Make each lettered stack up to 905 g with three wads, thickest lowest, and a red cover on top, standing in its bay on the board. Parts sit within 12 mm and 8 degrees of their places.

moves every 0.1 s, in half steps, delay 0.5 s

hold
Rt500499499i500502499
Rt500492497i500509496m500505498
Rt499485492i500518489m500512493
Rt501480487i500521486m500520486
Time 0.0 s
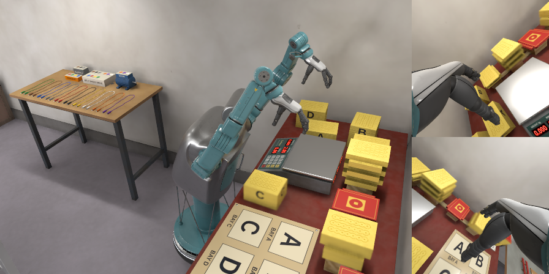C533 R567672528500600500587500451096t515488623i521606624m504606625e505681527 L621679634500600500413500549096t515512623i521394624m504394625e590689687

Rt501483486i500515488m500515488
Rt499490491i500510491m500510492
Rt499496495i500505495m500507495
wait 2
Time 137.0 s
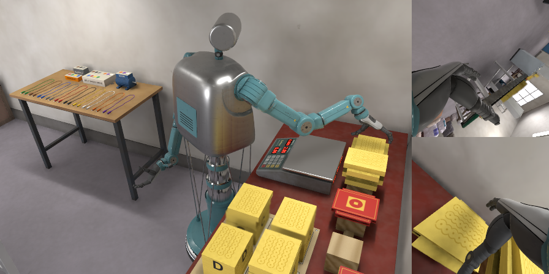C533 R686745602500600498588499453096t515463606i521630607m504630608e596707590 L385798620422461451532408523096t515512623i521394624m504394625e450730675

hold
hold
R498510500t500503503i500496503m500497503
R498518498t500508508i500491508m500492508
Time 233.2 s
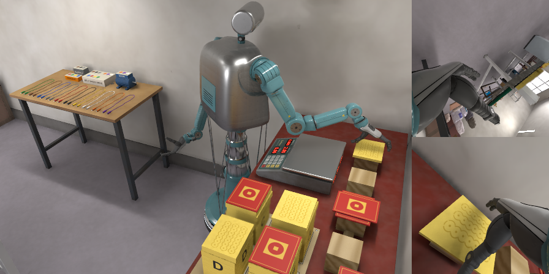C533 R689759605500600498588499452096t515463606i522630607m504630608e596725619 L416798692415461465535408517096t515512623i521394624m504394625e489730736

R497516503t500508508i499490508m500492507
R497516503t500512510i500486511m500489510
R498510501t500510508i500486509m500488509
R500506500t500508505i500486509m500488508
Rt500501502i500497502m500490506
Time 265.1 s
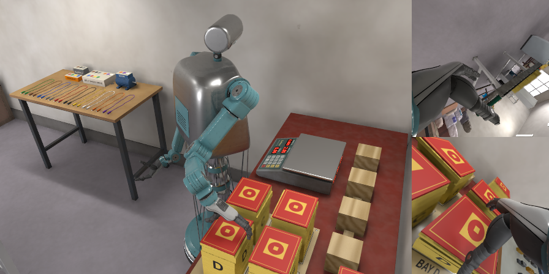C533 R504734462500600496588498452096t515464606i521629607m504631608e477706539 L384798635415461465535408517096t515512623i521394624m504394625e457730678

R581454543
R579454542
R576458541504498499500
R570462537
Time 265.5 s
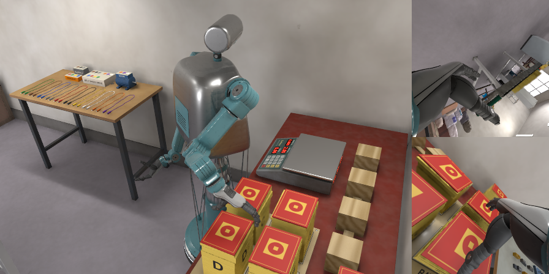C533 R512723466500600496588498452096t515464606i521629607m504631608e476705539 L384798635415461465535408517096t515512623i521394624m504394625e457730678

R559476530e520502475
R546498525502500499500
R531516518
R516524509
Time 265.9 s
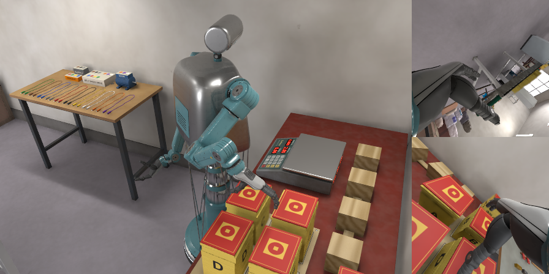C533 R532711477499600498588500452096t515464606i521629607m504631608e479704534 L384798635415461465535408517096t515512623i521394624m504394625e457731679

R506520504
hold
hold
hold
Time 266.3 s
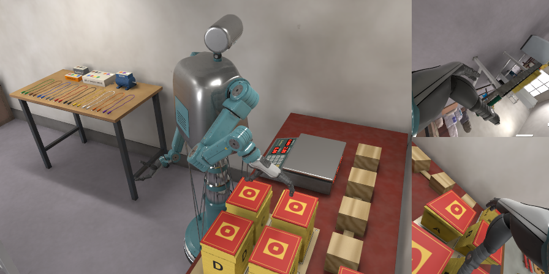C533 R543708482499600499588500453096t515464606i521629607m504631608e482705530 L384798635415461465535408517096t515512623i521394624m504394625e457730679

hold
hold
hold
hold
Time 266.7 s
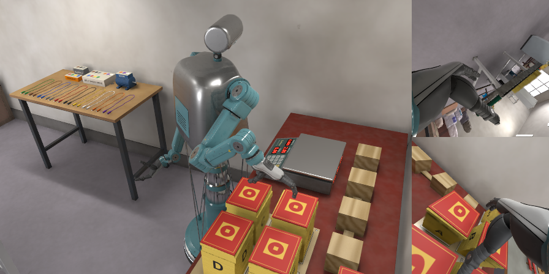C533 R545711484500600500588500453096t515464606i521629607m504631608e483707532 L384798635415461465535408517096t515512623i521394624m504394625e457730679

hold
hold
hold
hold
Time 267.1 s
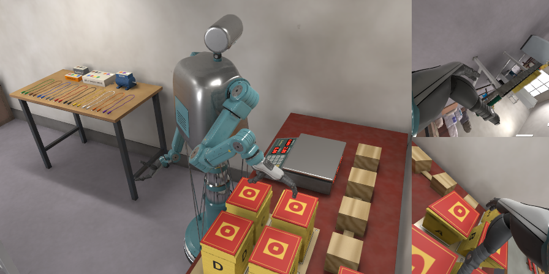C533 R545711484500600500588500453096t515464606i521629607m504631608e483707532 L384798635415461465535408517096t515512623i521394624m504394625e457730679

hold
hold
hold
hold
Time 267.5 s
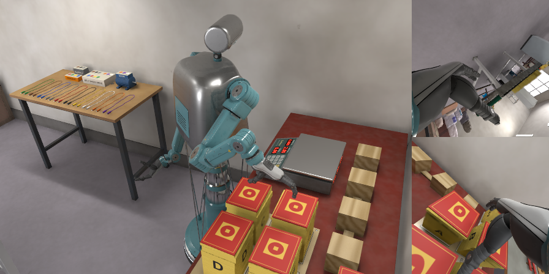C533 R545711484500600500588500453096t515464606i521629607m504631608e483707532 L384798635415461465535408517096t515512623i521394624m504394625e457730679

done
